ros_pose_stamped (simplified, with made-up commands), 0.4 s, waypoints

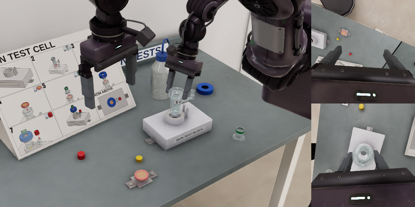R 439 20 163, -1 32 -95, 100 5 0, 53. L 326 431 413, 0 0 -100, 0 100 0, 110. Base. Camera -165 915 844, 51 -66 -56, -78 -63 3
right_pose: {position: {x: 0.4386, y: 0.0202, z: 0.1630}, orientation: {x: -0.681, y: -0.713, z: -0.113, w: 0.118}}
right_gripper: {position: 0.0532}
left_pose: {position: {x: 0.3258, y: 0.4314, z: 0.4134}, orientation: {x: 0.000, y: -1.000, z: 0.001, w: 0.001}}
left_gripper: {position: 0.1100}
base: {forward: 0.0000, left: 0.0000, turn_left: 0.000}

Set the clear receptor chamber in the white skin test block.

right_pose: {position: {x: 0.4401, y: 0.0192, z: 0.1511}, orientation: {x: -0.682, y: -0.713, z: -0.113, w: 0.118}}
right_gripper: {position: 0.0510}
left_pose: {position: {x: 0.3260, y: 0.4314, z: 0.4133}, orientation: {x: 0.000, y: -1.000, z: 0.001, w: 0.001}}
base: {forward: 0.0000, left: 0.0001, turn_left: 0.000}
